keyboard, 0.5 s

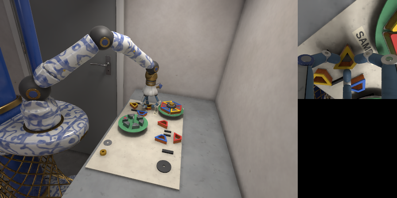R 40 536 906, 0 100 0, 26 0 -97, 32, tips 0 -25 133, 21 12 133, -20 11 132. Base. Camera 561, 4 47 88, 100 -8 0

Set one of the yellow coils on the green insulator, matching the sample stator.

> a13 r60 s23 x15 thumb 0 2 -2 index -3 -2 -2 middle 2 -1 -2
